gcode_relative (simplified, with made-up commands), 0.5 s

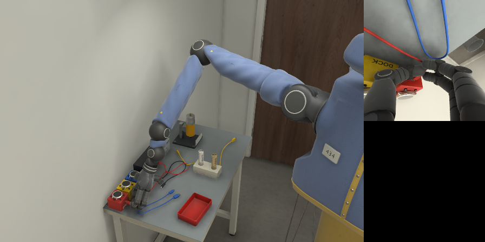R 591 -658 28, 51 1 -86, 35 91 21, 0, tips 0 -9 159, 15 4 159, -15 7 160. Base. Camera 1133 431 1243, -50 -67 -54, -79 61 -2

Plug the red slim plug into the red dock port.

G91 G1 X1.3 Y-2.5 Z0.3 A0.0 B0.0 C0.0 S0.3
